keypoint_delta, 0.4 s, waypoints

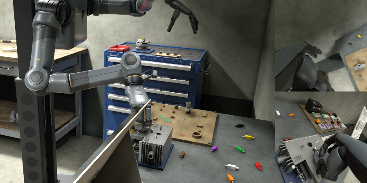R 36 433 934, 5 100 -4, 22 -5 -97, 0, tips 17 34 107, 25 56 109, 6 44 64, -13 41 57. L 211 159 1392, 0 100 0, -100 0 9, 96, tips 17 13 122, 29 -106 123, 6 -107 125, -18 -107 121. Base. Camera 522, 1 32 95, 100 -4 0

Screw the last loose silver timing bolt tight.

R501498499498499504498499495t500498500i500503500m500500501r500499501 L500500499 B500500500
